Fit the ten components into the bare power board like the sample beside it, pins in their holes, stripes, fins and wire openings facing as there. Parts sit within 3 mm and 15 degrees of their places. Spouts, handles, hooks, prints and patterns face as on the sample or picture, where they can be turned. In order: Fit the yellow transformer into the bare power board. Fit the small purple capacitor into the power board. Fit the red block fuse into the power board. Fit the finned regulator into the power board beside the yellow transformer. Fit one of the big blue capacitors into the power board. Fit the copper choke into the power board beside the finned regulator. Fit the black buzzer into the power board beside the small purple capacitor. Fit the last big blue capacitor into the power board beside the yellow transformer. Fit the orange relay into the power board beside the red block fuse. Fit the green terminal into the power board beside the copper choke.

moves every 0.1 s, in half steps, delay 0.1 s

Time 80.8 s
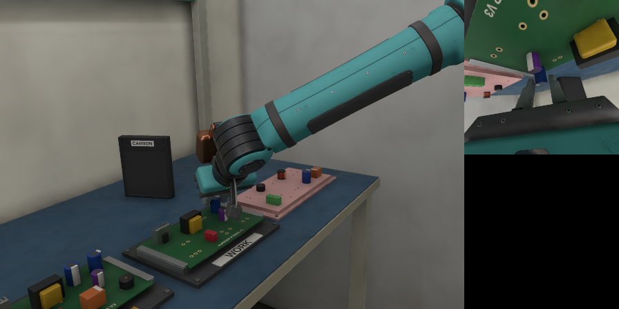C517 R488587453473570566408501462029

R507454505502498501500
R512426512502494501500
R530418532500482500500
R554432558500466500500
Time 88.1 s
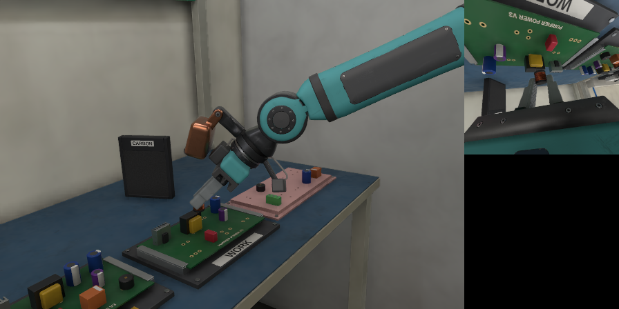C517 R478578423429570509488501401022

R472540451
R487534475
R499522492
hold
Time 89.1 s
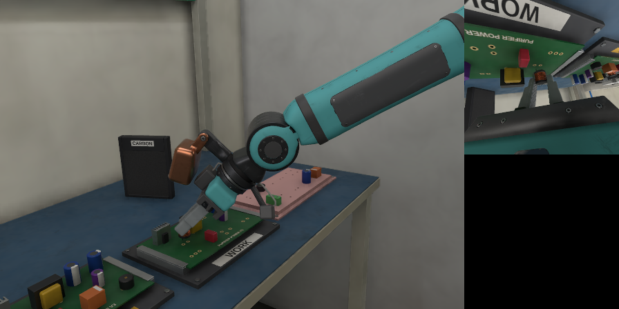C517 R474585417429570509488500401022

R502514502
R502516502
R502518502
R502514502
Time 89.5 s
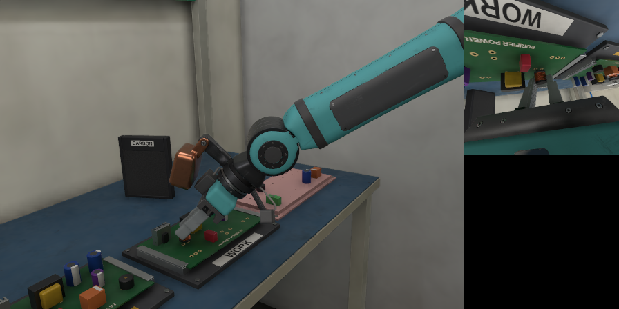C517 R474588417429570509488500401022

R502510500
hold
hold
R502502500
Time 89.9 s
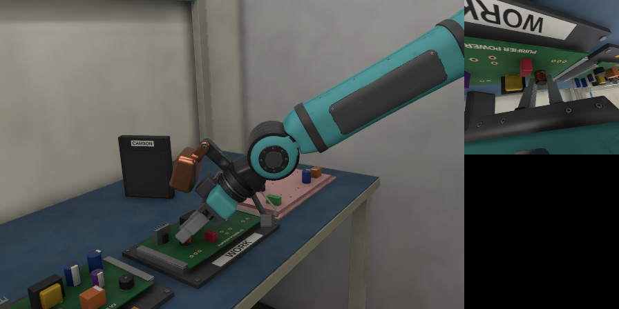C517 R474589417428569509488500401022

hold
hold
R502502500500500500510
R502502500500500500507
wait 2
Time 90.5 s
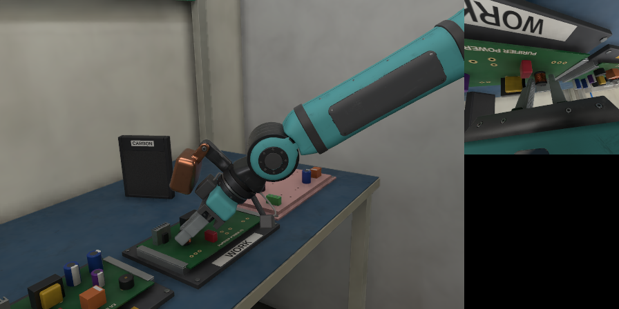C517 R474590417428569509488500401029

R502490500
R502476500
R504452501
R507422507
R520412528
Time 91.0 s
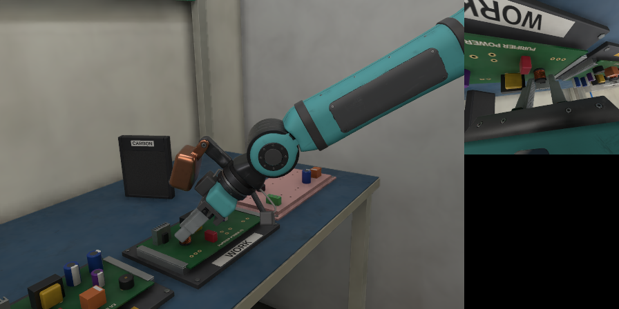C517 R474586417428569509488500401029

R542428559
R561456587
R571476606
R576490612
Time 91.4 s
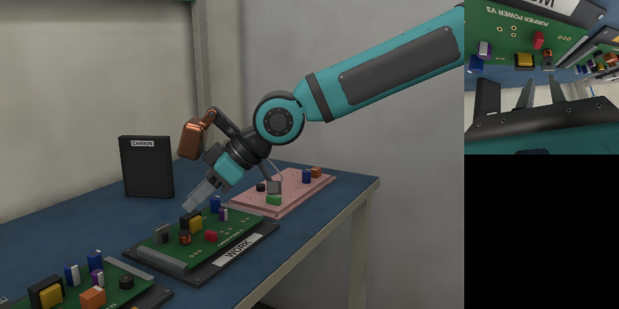C517 R481575427428569509488500401029

R578496613
R578498613
R578498613
R576498614
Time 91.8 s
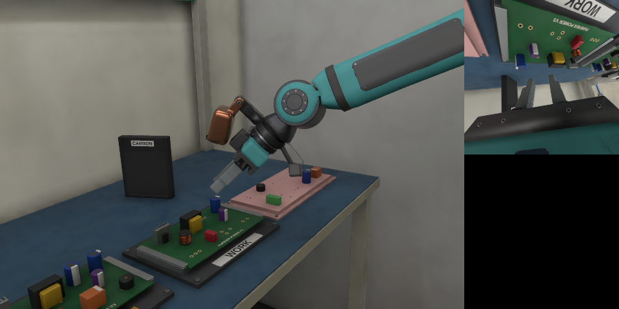C517 R493574445428569508488500401029

R576498616
R578498616
R578498614
R578504612
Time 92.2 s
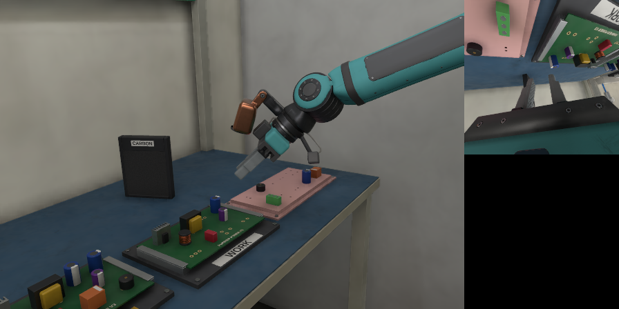C517 R505574463428569508488500401029

R576512610
R566528595
R548548569
R529556541
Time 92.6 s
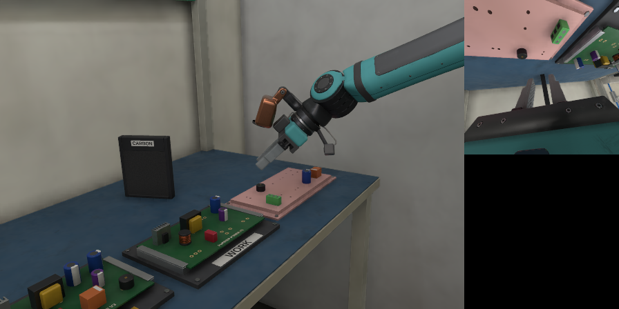C517 R516577480428569508488500401029

R514552518
R507534507
hold
R502506500
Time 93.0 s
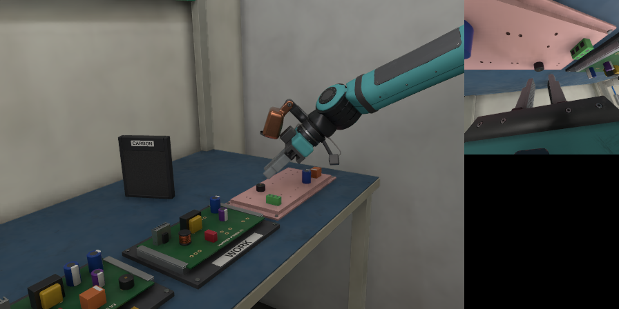C517 R519585484428569509488500401029

hold
hold
hold
R496502499
R490504499
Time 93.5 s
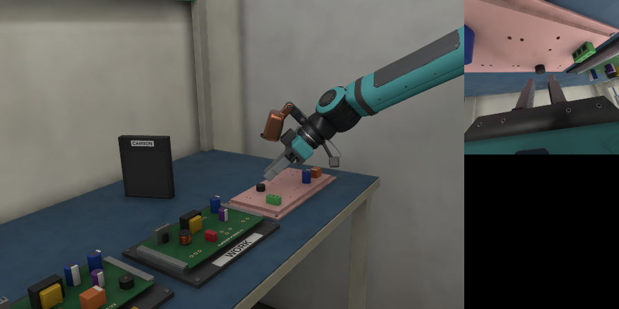C517 R519586484428569509488500401029

R482512502
R476518503
R476524503
R482526502
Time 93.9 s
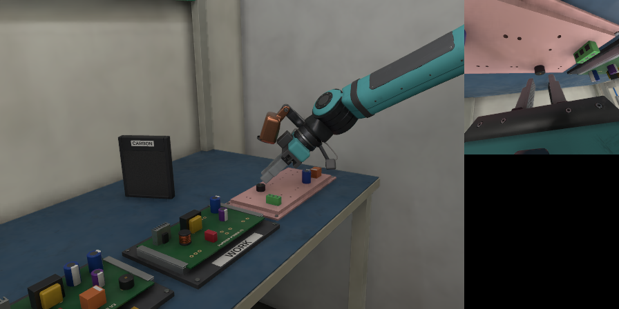C517 R516588485428569509488500401029

R490522501
R496518500
hold
hold
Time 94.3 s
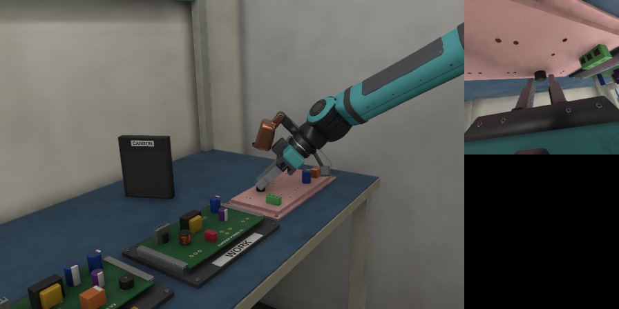C517 R514592485428569509488500401029

hold
hold
R502498498500500500493
hold
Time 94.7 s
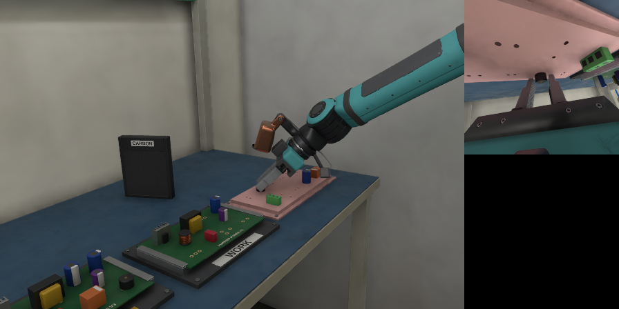C517 R514592485428569509488500401022

R502498498500500500493
hold
R500498498500500500493
R500498498500500500504
R500490498
R502478500
R498460484
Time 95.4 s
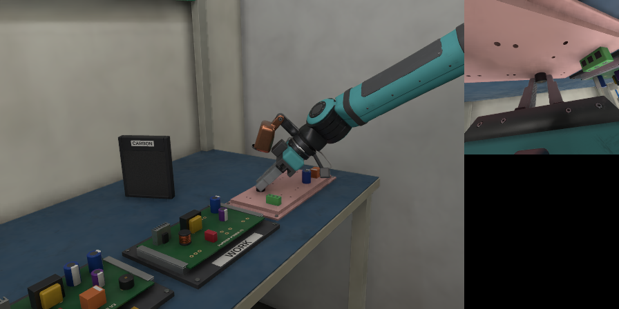C517 R514592485429569509488500401022

R493446459
R483444426
R477456398
R473470380
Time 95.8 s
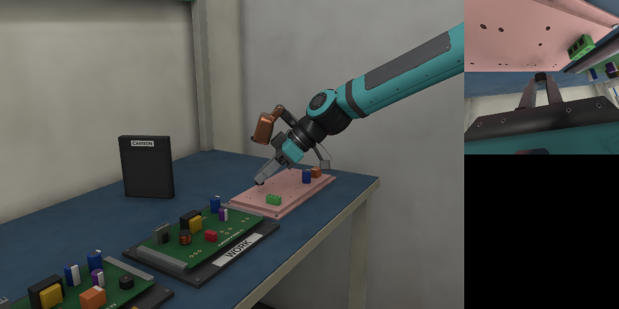C517 R512585478429570509488500401022

R470484373
R469494369
R469500369
R472506379
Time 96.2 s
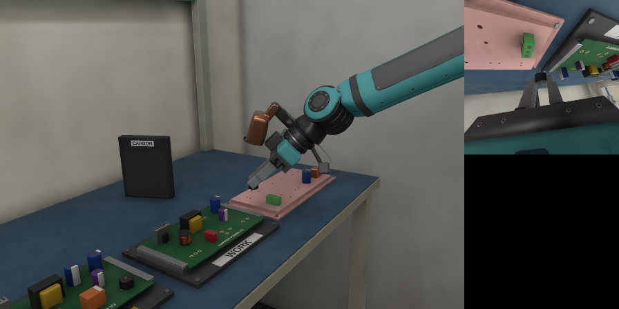C517 R507582458429570509487500401022

R476510392
R483516417
R489520447
R496516472
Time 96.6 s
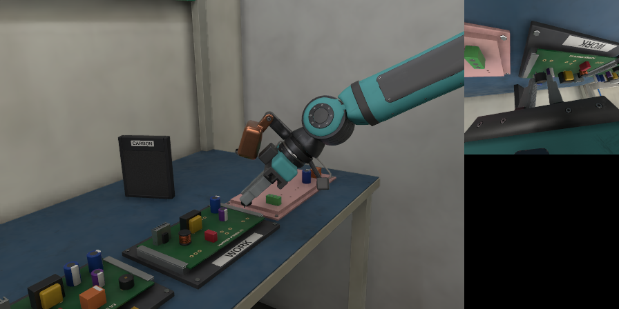C517 R503584442429569509488500401022

R499510488
hold
hold
hold
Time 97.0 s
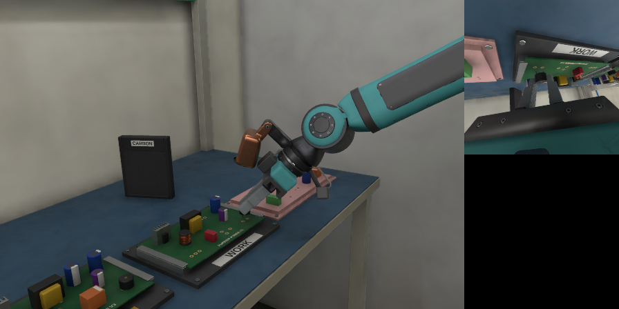C517 R503586439428569509488500401022

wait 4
R502496502
hold
hold
R502498500
hold
hold
R502502500
R502506500
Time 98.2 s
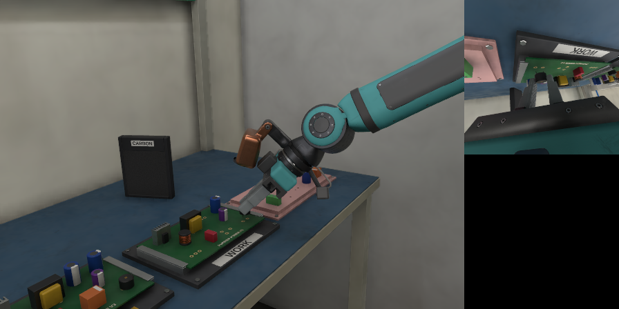C517 R503586440429569509488500401022

R502512500
R502516500
R502518498
R502516498
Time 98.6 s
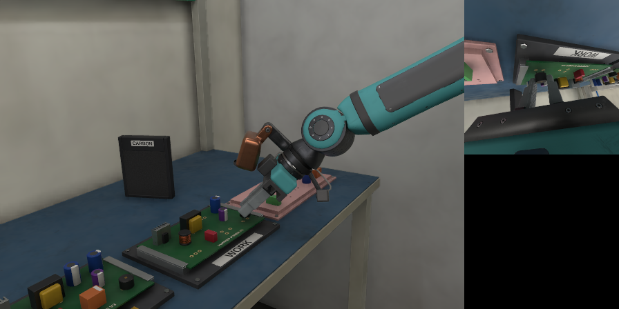C517 R503589440429569509488500401022

hold
R502504500
hold
hold
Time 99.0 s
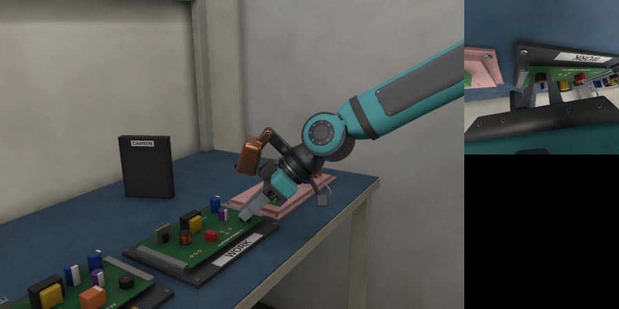C517 R503590439428569509488500401022

hold
R502502500500500500510
R502502500500500500507
hold
hold
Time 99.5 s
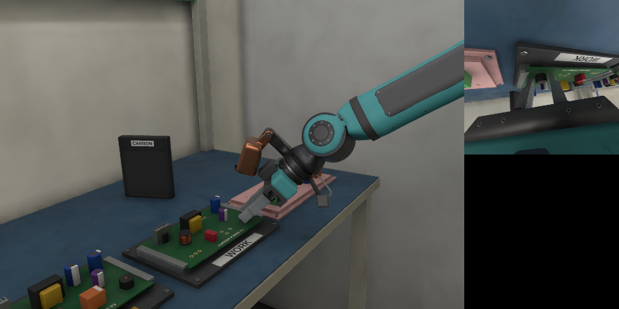C517 R503591439428569509488500401029

R502490500
R502478500
R504456503
R511430509
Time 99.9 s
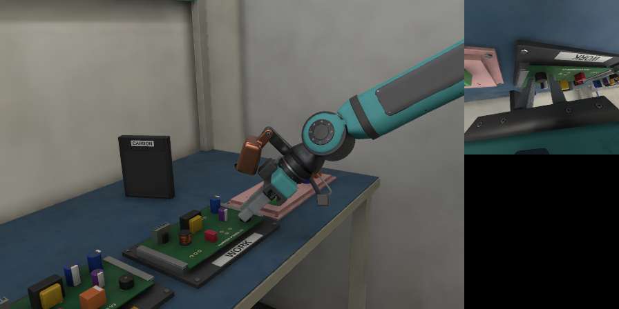C517 R503588440428569509488500401029

R526422529500496500500
R549434556500492500500
R568458583500488498500
R581476596500486498500
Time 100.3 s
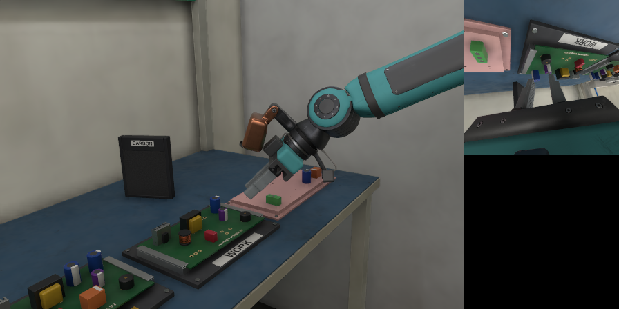C517 R509578447428569506491500400029

R583486601500486500500
R583492601500486500500
R585496602500486500500
R585498602502486498500
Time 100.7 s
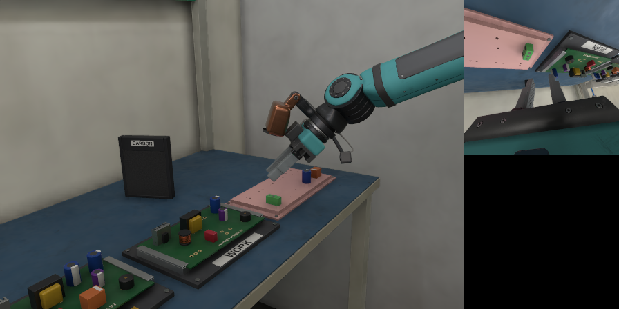C517 R522576463428570500500500400029

R587500602502486498500
R586500601500486498500
R584502601500486500500
R582506601500486498500
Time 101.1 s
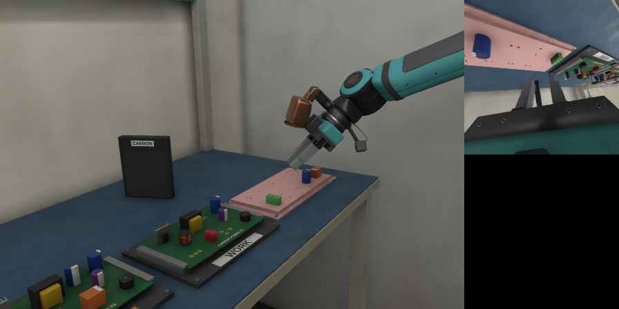C517 R536576480429570494508500400029

R577512594500488498500
R568516581500490498500
R553520561500492498500
R533522539
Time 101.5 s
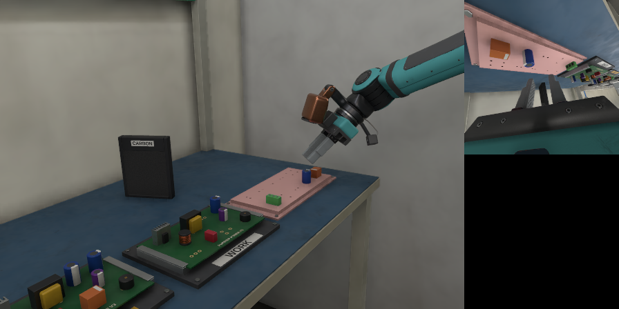C517 R547579494429570490514500401029

R517518521
hold
hold
R502500498
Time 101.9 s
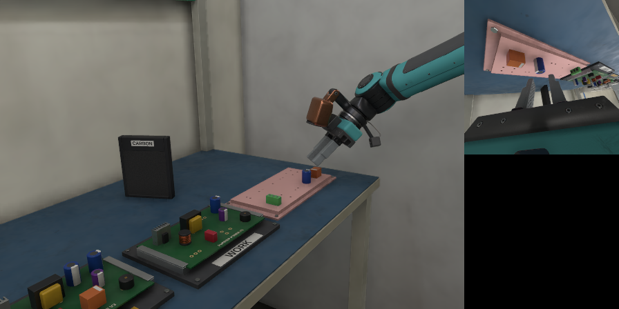C517 R549581497430570489515500401029

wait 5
R501498496
hold
hold
hold
R496500497
R490506498
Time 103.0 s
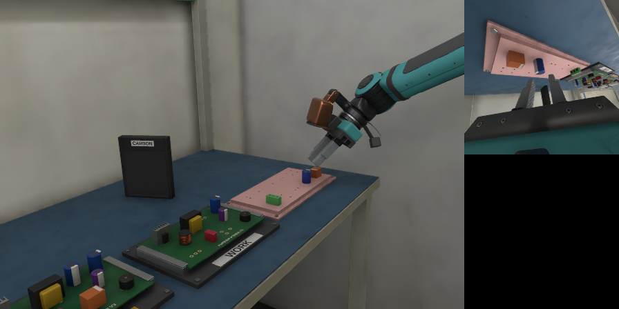C517 R549582496430570489515500401029

R482514497500502500500
R476520496
R476526496
R482528495
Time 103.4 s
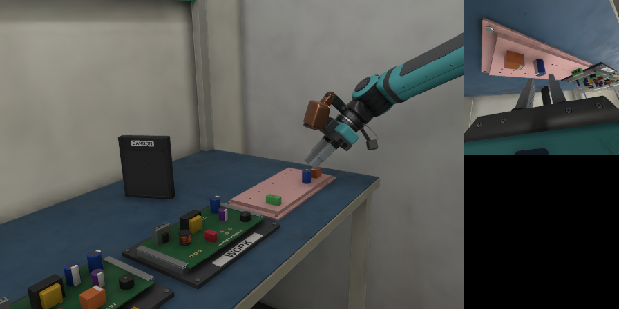C517 R546584496430571490514500401029

R490526497
R496518497
hold
R500502498
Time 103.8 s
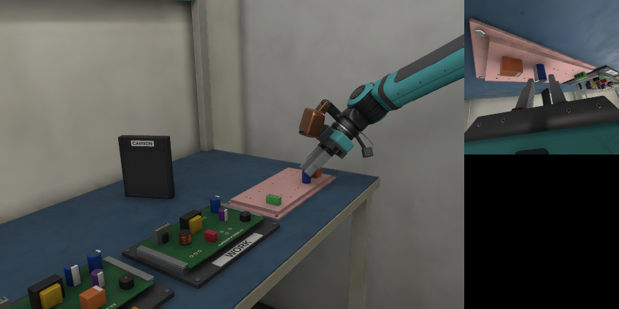C517 R544588496430571490514500401029

hold
hold
hold
R500498498502500500493
hold
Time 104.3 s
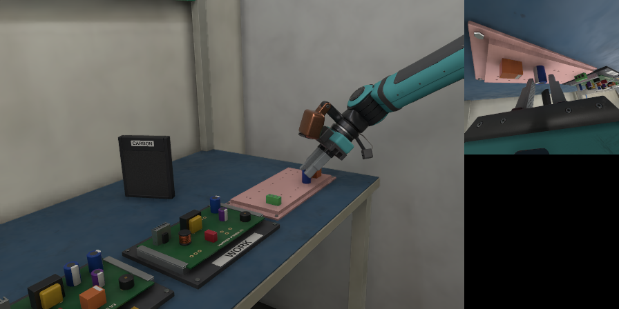C517 R544589496430571490514500401023

R500498498500500500493
hold
R502498500500502500493
R502498498500502500504
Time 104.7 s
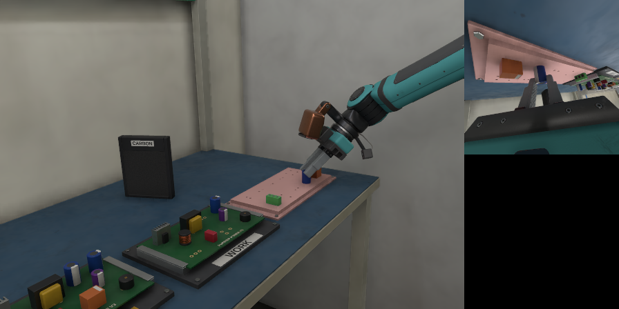C517 R544589496430571490514500401022

R502490498
R500478498
R497454496500502500500
R487426488500508502500
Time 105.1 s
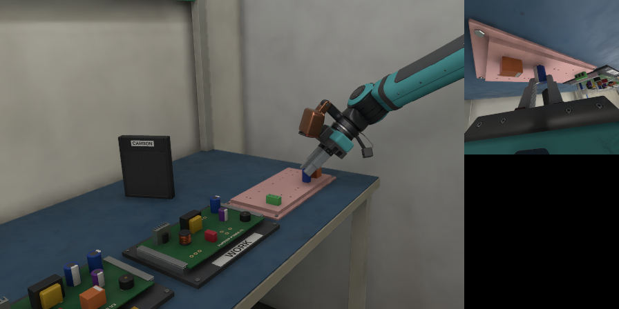C517 R544586496430571490513500401022

R469416472502522500500
R442428449502542500500
R424452435502554500500
R418476431500558502500
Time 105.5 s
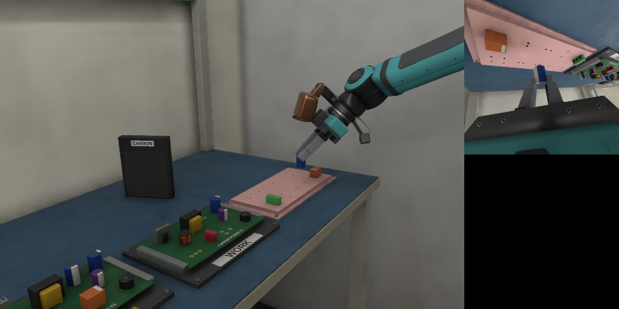C517 R537575490430571503495500400022

R425488436500556502500
R432494442500550502500
R440496448500544502500
R447496453501538502500
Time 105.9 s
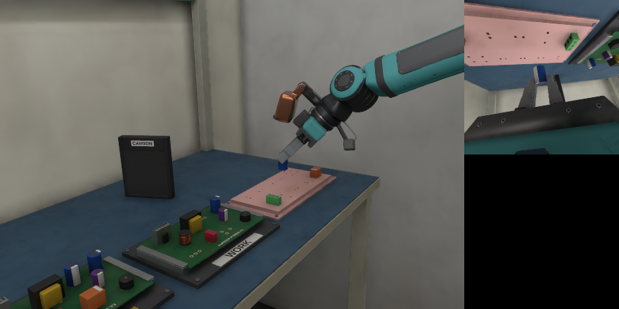C517 R525574481434571524466500406022

R450496456501536502500
R452496457501534502500
R452496459501534502500
R450496458499536503500
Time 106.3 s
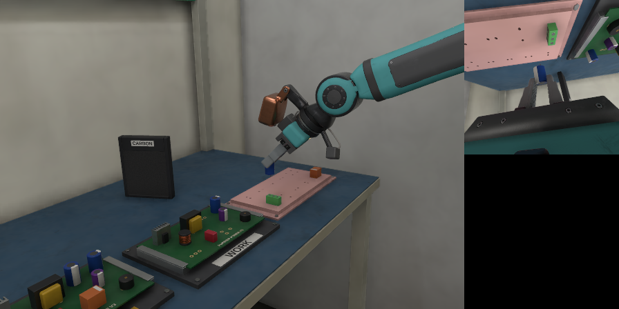C517 R517574474440571536449500414022

R448496456499538503500
R445496453501542502500
R434496445500550500500
R419496432501560502500
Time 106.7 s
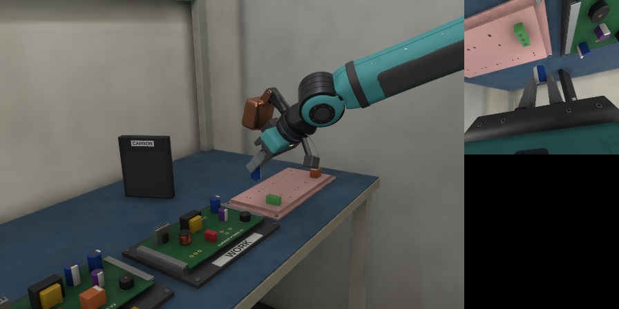C517 R508574466449571549431500428022

R408496422501568501500
R403496417502574501500
R405498419502572501500
R412504424501566503500
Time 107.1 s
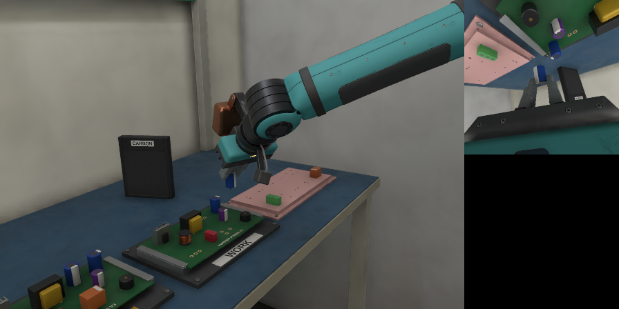C517 R492574454471571565409500459022

R430518436502554501500
R450536454500538500500
R472546472500524500500
R488542487
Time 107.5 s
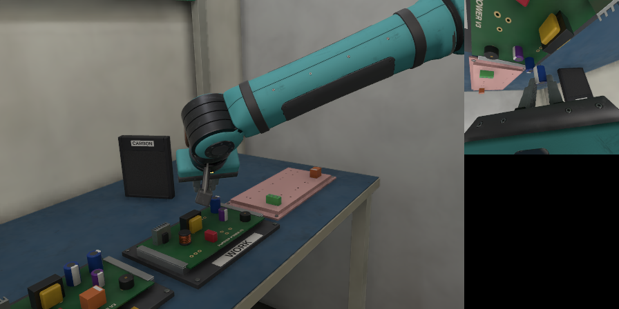C517 R482579445488570570401500484022

R498530498
hold
hold
hold
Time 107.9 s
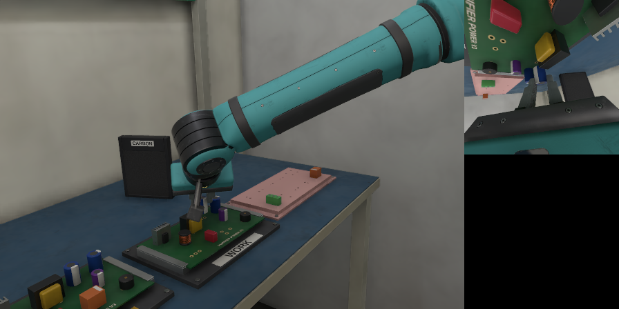C517 R482583444489570570401500486022

hold
hold
hold
R502496502
R503496505
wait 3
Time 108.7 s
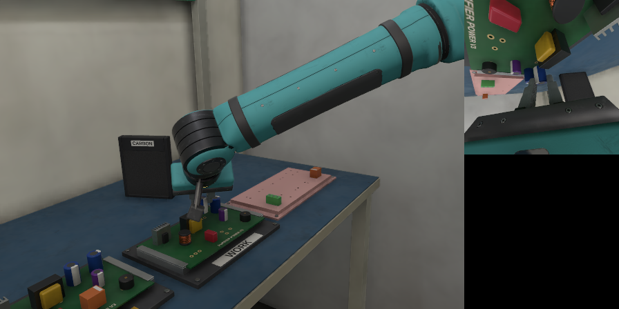C517 R482583445489570570401500486022

R502498500
R502502500
R502506500498500500500
R502512500
R502516500
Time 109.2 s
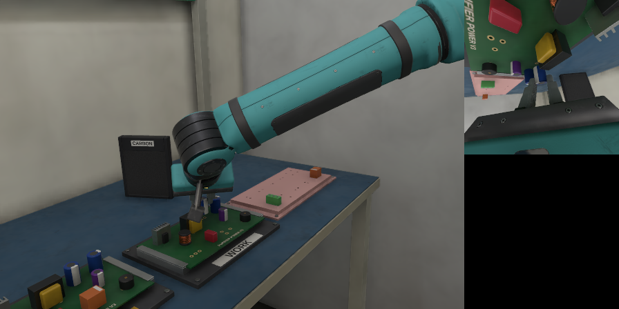C517 R482584445490571570401500486022

R502516500
R502514500
R502508500
hold
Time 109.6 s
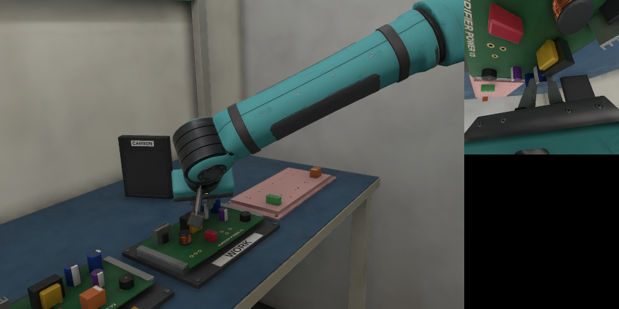C517 R482587445490571570401500486022

hold
R502500500500500500510
R502500500500500500506
R502498500
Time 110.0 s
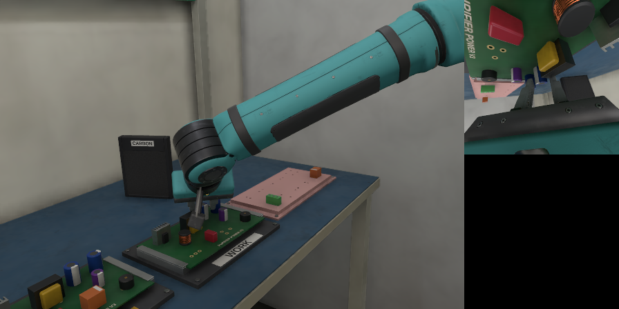C517 R482587445490571570401500486028

R502484500
R504468503
R511438510500504500500
R525418520500508500500
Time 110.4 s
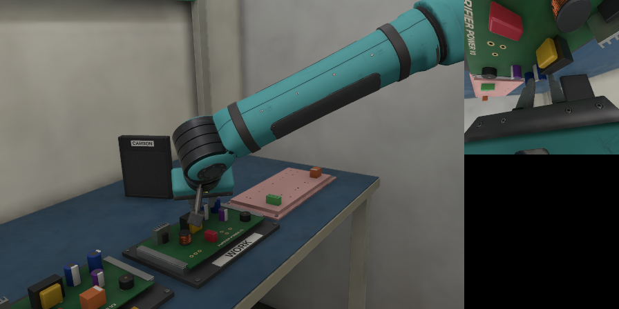C517 R482583445490571570401500486028

R551420542500516500500
R573438562500522500500
R592464578500530500500
R602482586500532500500
